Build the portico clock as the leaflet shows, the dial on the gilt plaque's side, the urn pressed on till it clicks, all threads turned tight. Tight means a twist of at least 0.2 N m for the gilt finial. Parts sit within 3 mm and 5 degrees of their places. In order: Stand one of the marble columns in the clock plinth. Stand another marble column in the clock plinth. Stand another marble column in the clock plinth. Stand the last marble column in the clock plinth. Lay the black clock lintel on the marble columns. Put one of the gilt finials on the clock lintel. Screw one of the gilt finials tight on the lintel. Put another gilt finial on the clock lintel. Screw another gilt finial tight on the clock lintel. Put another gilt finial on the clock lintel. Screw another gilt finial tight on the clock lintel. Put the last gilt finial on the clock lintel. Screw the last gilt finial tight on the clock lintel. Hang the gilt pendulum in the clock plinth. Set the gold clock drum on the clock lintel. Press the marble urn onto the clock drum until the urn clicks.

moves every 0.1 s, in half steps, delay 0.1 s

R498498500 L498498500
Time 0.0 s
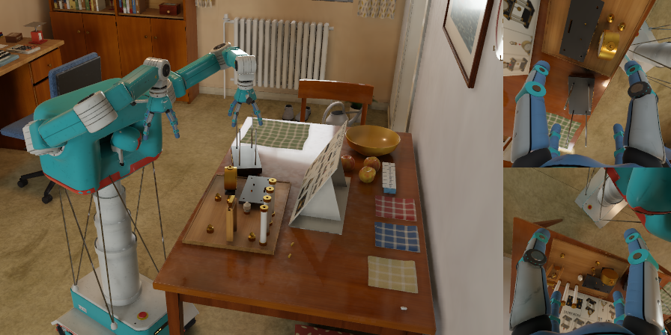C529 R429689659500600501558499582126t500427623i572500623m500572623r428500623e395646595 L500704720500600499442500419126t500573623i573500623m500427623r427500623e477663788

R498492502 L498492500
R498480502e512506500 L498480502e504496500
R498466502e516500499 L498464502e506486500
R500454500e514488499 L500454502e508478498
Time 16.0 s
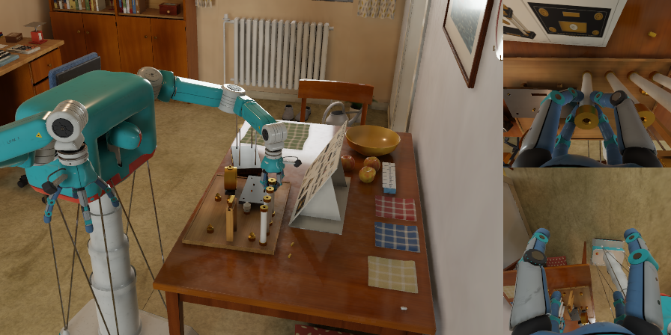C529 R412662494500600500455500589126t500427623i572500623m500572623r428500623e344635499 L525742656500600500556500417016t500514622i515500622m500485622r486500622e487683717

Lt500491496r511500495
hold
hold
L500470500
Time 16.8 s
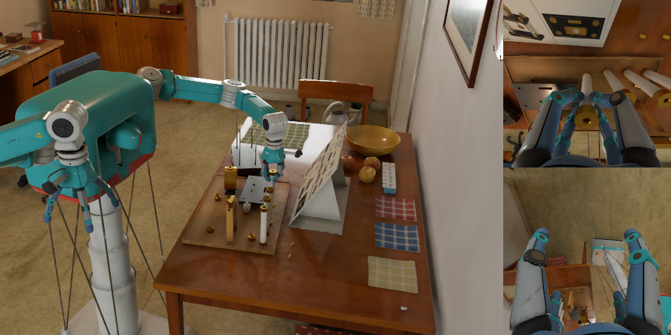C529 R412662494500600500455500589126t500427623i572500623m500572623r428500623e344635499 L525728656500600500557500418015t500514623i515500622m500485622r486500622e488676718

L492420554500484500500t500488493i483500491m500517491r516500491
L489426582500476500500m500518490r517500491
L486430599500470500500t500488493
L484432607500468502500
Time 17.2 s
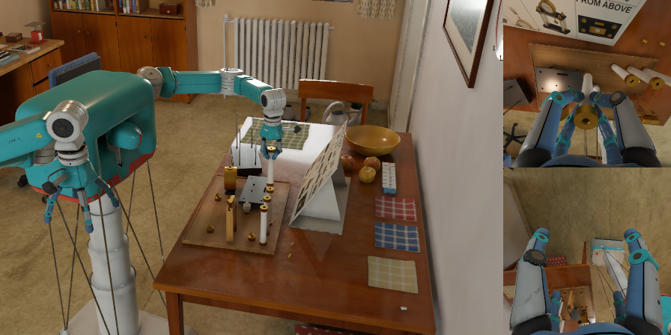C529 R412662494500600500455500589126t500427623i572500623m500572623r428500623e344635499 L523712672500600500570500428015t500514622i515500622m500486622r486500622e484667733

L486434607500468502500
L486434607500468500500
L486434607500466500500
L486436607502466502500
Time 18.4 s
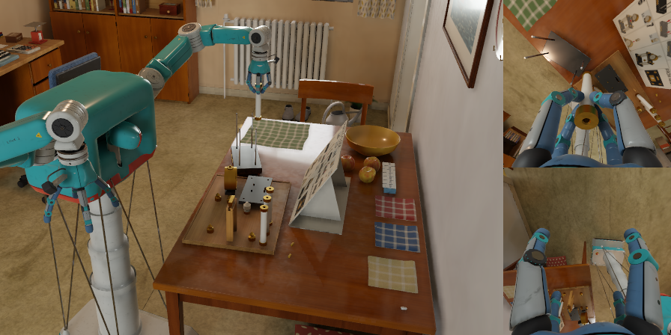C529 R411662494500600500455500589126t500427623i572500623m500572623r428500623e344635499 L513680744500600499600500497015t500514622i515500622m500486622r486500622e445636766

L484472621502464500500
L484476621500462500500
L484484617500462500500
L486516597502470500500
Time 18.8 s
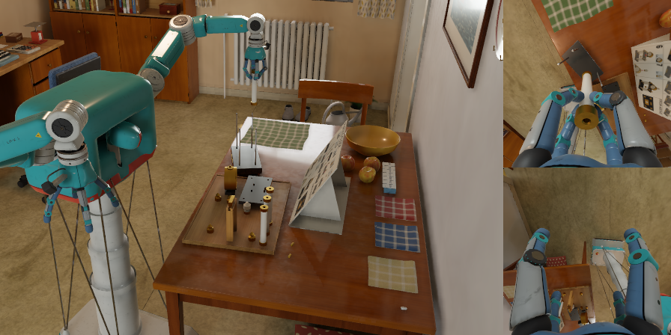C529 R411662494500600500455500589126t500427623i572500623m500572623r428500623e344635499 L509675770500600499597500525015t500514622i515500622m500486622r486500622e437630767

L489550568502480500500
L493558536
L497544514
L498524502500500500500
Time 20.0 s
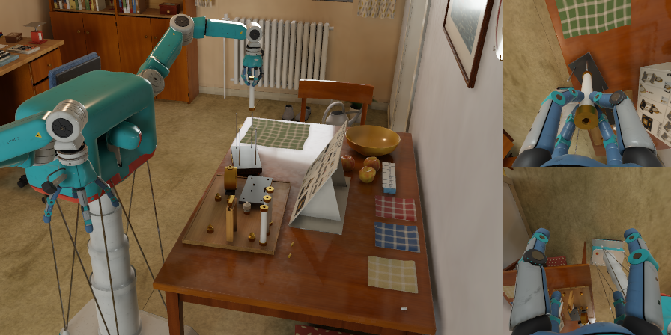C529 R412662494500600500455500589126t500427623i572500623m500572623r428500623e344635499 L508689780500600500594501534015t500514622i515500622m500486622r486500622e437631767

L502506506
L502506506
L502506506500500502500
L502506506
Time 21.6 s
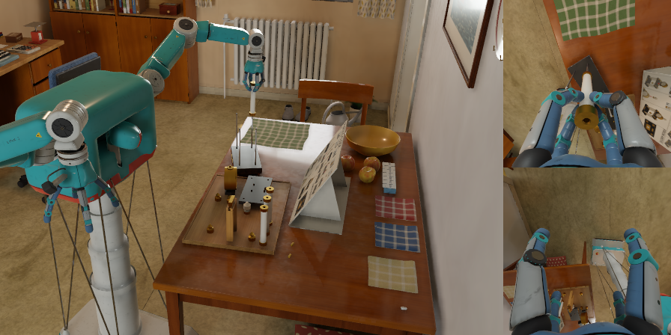C529 R412662494500600500455500589126t500427623i572500623m500572623r428500623e344635499 L509696782499600500594501534015t500514622i515500622m500486622r486500622e440634768

L498542500
L498566502
L498582502
L498588500
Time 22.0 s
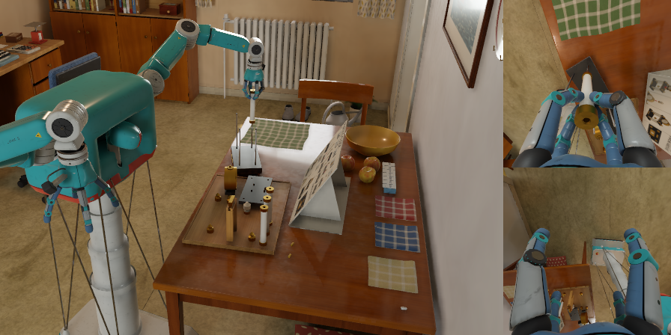C529 R411662494500600500455500589126t500427623i572500623m500572623r428500623e344635499 L509710782498600500594502534015t500514622i515500622m500485622r486500622e442637768

L500588500
L498586502
L500580502
L500560502
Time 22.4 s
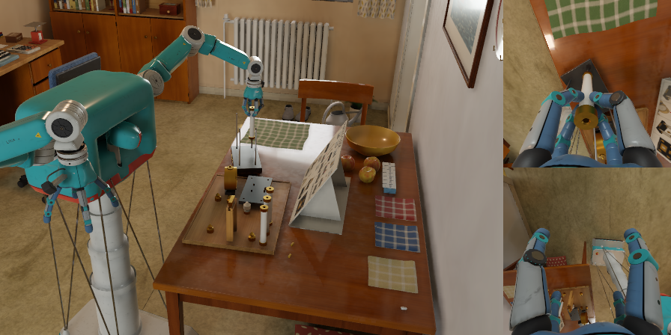C529 R411662494500600500455500589126t500427623i572500623m500572623r428500623e344635499 L509729782498600499594502534015t500513622i515500622m500485622r486500622e446644768

L500542502m501518490r517500490
L500528502
L500518502
L500508502
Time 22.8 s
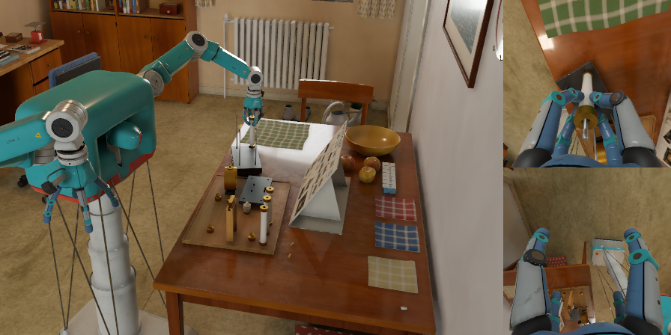C529 R411662494500600500455500589126t500427623i572500623m500572623r428500623e344635499 L509736782499600499594502534015t500514622i515500622m500485622r486500622e448648768

hold
hold
R500498502
hold
hold
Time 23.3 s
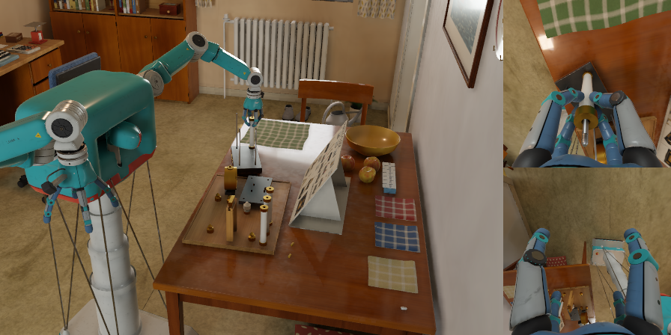C529 R411662494500600500455500589126t500427623i572500623m500572623r428500623e344635499 L509737782499600500594501534015t500513622i515500622m500485622r486500622e448648768

hold
hold
Lt500490495i485500492m501516492r515500492
Lt500496498i494500497m500507497r506500497
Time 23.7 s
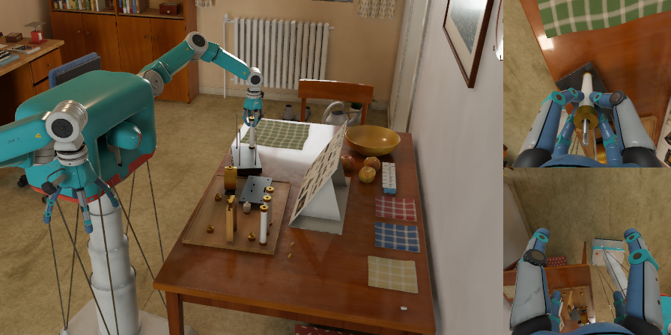C529 R411662494500600500455500589126t500427623i572500623m500572623r428500623e344635499 L509737782499600500594501534015t500513622i515500622m500485622r486500622e448648768

Lt500501500i501500500m500499500r499500500
Lt500502500i502500500m500498500r498500500
Lt500503500i503500500m500497500r497500500
Lt500504500i504500500m500497500r497500500
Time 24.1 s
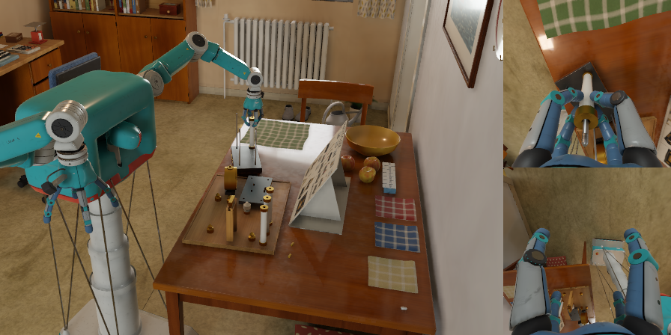C529 R411662494500600500455500589126t500427623i572500623m500572623r428500623e344635499 L509737782499600500594501534019t500515622i516500622m500483623r484500622e448648768

Lt500508500i508500500m500492500r491500500
Lt500508500m500492500
Lt500506501i506500501r493500501
hold
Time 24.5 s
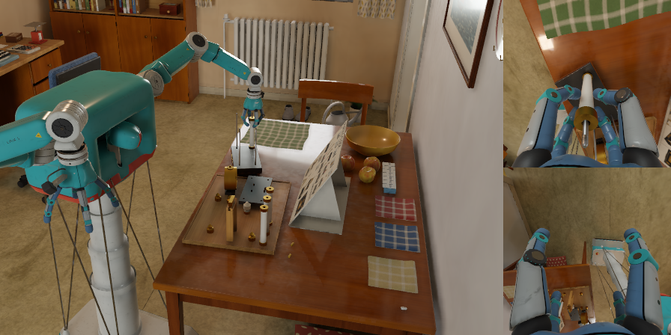C529 R411662494500600500455500589126t500427623i572500623m500572623r428500623e344635499 L509737783499600500594501534034t500523622i523500622m500476623r477500622e448648768

hold
Lt500501500
hold
hold
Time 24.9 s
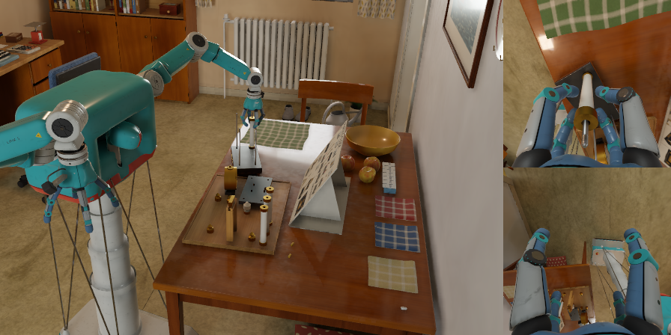C529 R411662494500600500455500589126t500427623i572500623m500572623r428500623e344635499 L509737783499600500594501534038t500525623i525500623m500474623r475500623e448648768

L498470500t500502500i503500500m500498500r498500500
L498442502
L498420502i502500500
L500410498
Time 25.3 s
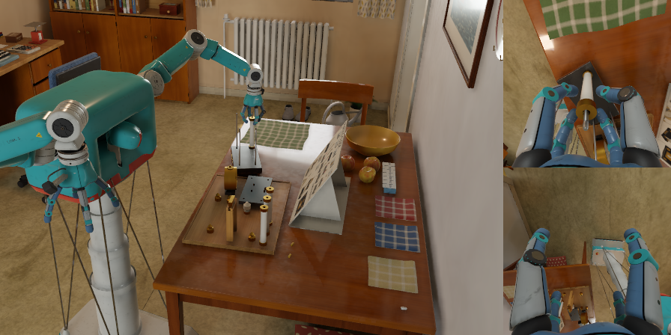C529 R412662494500600500455500589126t500427623i572500623m500572623r428500623e344635499 L509729783499600500594501534041t500527623i527500623m500472623r473500623e445643768

L503402482500504500500
L503406462500510500500
L505444424500520500500
L508488390500530500500
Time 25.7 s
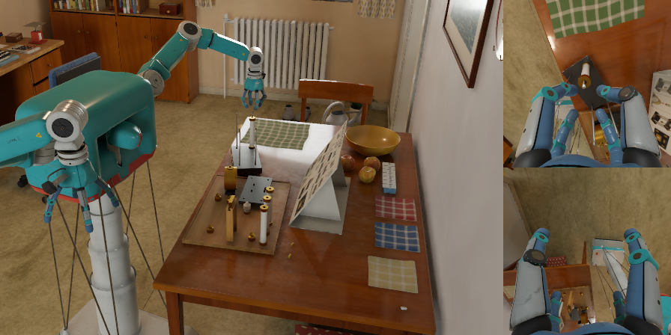C529 R411662494500600500455500589126t500427623i572500623m500572623r428500623e344635499 L510710777499600500596501529042t500527623i527500623m500472623r473500623e441636768

L509510372498534500500
L511514371498534500500
L509512372500534500500
L509512372500534500500
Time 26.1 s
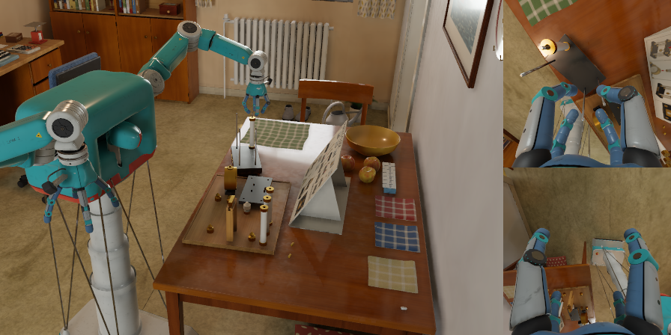C529 R411662494500600500455500589126t500427623i572500623m500572623r428500623e344635499 L513712750499600500600501504042t500527623i527500623m500472623r473500623e446640767

L509514372498536500500
L509516372498536500500
L509516374500534500500e563554468
L509516374500534498500
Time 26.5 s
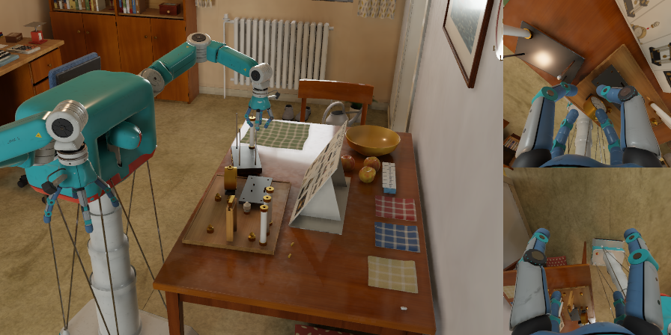C529 R412662494500600500455500589126t500427623i572500623m500572623r428500623e344636499 L515715722499600500598501478042t500527623i527500623m500472623r473500623e459652762

L509516372498534498500
L509518374498534500500
L509520376500534500500
L507522374500534500500
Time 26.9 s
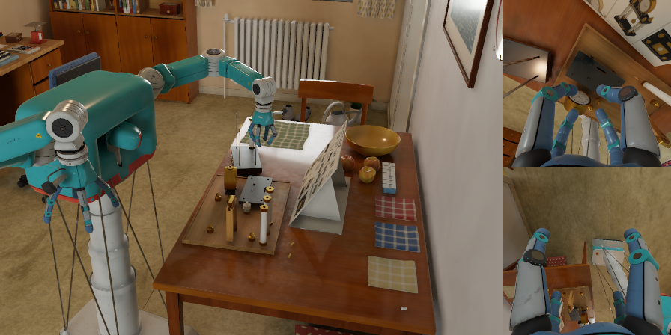C529 R412662494500600500455500589126t500427623i572500623m500572623r428500623e344636499 L518719695500600500589500454042t500527623i527500623m500472623r473500623e474664749

L507522374500534500500
L509522374500534500500
L509522374500534498500
L507522378500532498500
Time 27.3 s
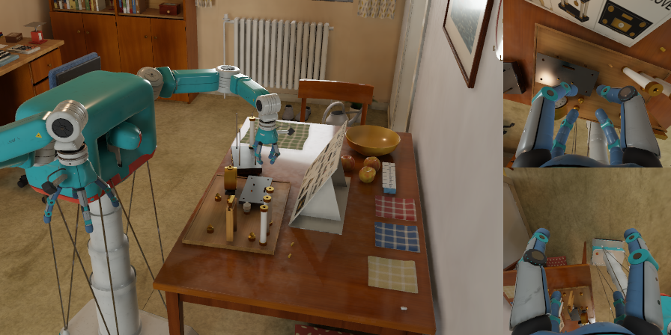C529 R412662494500600500455500589126t500427623i572500623m500572623r428500623e344636499 L521725667499600501574501433042t500527623i527500623m500472623r473500623e486672727

L506520392498528498500
L507516410498524498500
L504510436500518500500
L501504462500510500500
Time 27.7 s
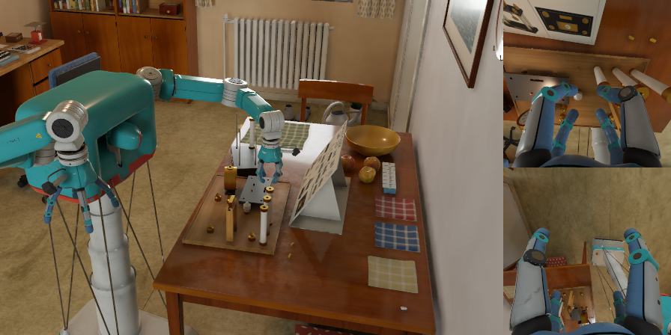C529 R412662494500600500455500589126t500427623i572500623m500572623r428500623e344636499 L523729645500600500559500420042t500527623i527500623m500472623r473500623e490676708

L499500484
L500500496498502498500
hold
L498498500500500500500
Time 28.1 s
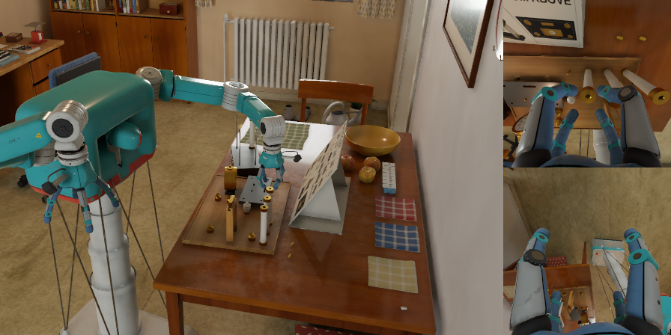C529 R412662494500600500455500589126t500427623i572500623m500572623r428500623e344636499 L523730641500600500557500418042t500527623i527500623m500472623r473500623e490676706

hold
L498498502
L496510502
L494526500
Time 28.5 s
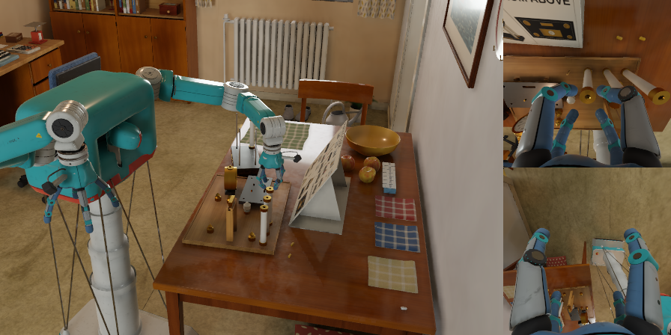C529 R412662494500600500455500589126t500427623i572500623m500572623r428500623e344636499 L523730641500600500557500418042t500527623i527500623m500472623r473500623e490676706

L496532498500502502500
L498530500
L500528502
L498524502
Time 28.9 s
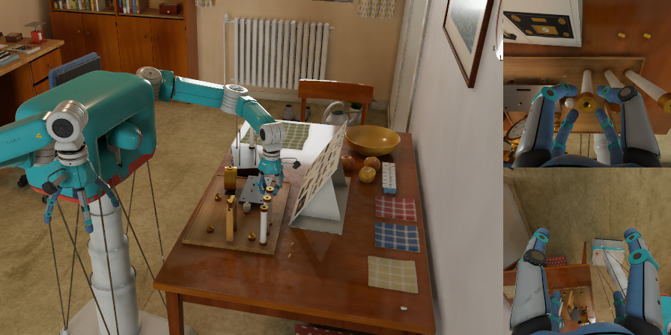C529 R412662494500600500455500589126t500427623i572500623m500572623r428500623e344636499 L522738641499600500556501417042t500527623i527500623m500472623r473500623e489680705

L498512500
L498502500
hold
Lt500496500i495500500m500504500r504500500
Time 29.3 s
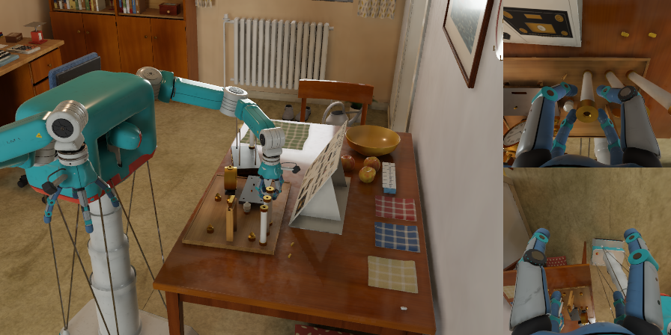C529 R412662494500600500455500589126t500427623i572500623m500572623r428500623e344636499 L522740641499600500556501417042t500527623i527500623m500472623r473500623e489681705

Lt500488500i488500500m500511500r512500500
Lt500488500i488500500m500511500
Li489500500m500512500r511500500
Lt500495500m500505500r506500500
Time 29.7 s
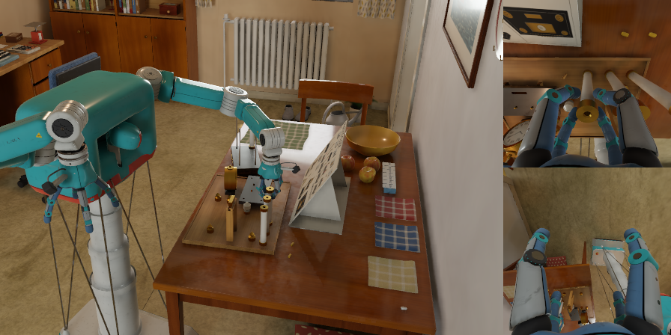C529 R412662494500600500455500589126t500427623i572500623m500572623r428500623e344636499 L522740641499600500556501417023t500517623i518500624m500481623r482500623e489681705

Lm500505500r504500500
Lt500495497i492500496m500506497r507500496
Lt500491495i486500492m500513493r514500492
Lt500490494i485500491m500513492r515500491
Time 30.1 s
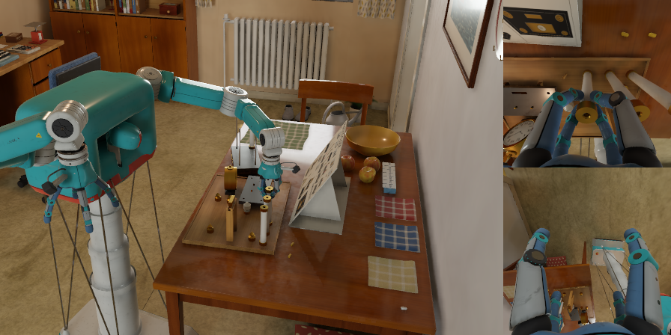C529 R412662494500600500455500589126t500427623i572500623m500572623r428500623e344636499 L522740641499600500556501417017t500515623i515500624m500484623r485500623e489681705

Lt500491495i486500492m500512493r513500493
Lt500490494i484500491m500514492r515500491
Lt500488494i482500490m500516491r517500490
Li481500489m500517491r518500490
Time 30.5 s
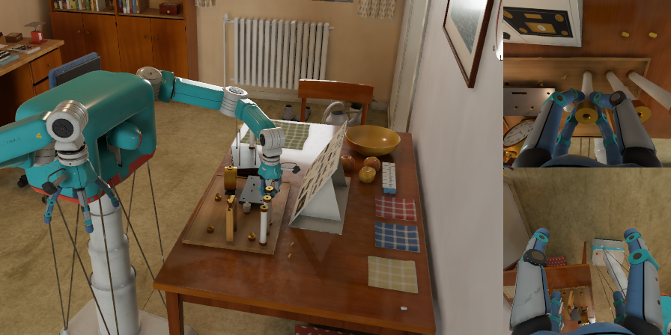C529 R412662494500600500455500589126t500427623i572500623m500572623r428500623e344636499 L522740641499600500556501417015t500514622i514500623m500485622r486500623e489681705

L498492500t500488494r518500490
L498470500
L500442500
L498420502
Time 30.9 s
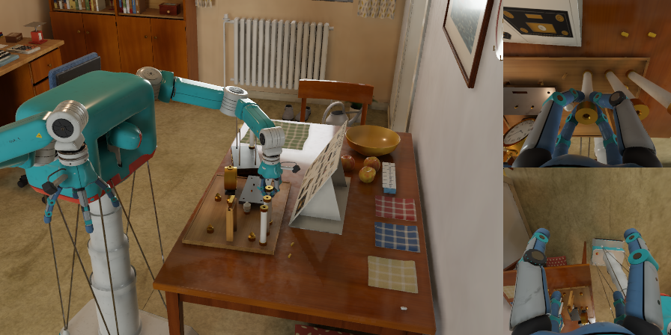C529 R412662494500600500455500589126t500427623i572500623m500572623r428500623e344636499 L522737641499600500556501417015t500514623i514500623m500485622r486500622e490678706

L498410508
L495412534500498500500
L490422566500494500500
L488432597500492500500
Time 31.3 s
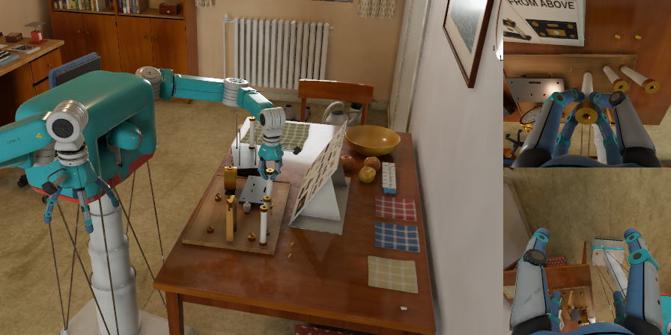C529 R412662493500600500455500589126t500427623i572500623m500572623r428500623e344636499 L522719646500600500557500418015t500514623i514500623m500485622r486500622e490669714

L486438611500490500500
L484440615500490500500
L484440615500492502500
L484444617500492502500
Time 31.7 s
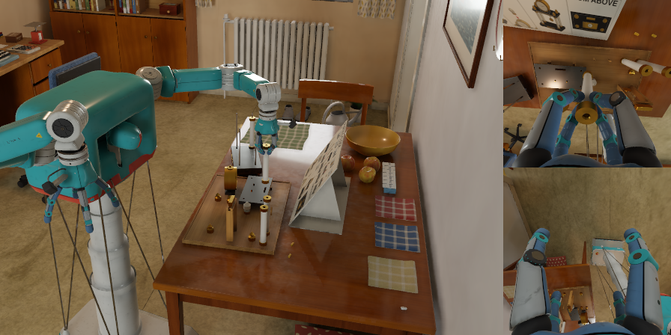C529 R412662494500600500455500589126t500427623i572500623m500572623r428500623e344636499 L519706669500600500563500422015t500514623i514500623m500485622r486500622e483662735

L486450619500490500500
L486454621500490500500
L485458623500490502500
L485464623500490502500
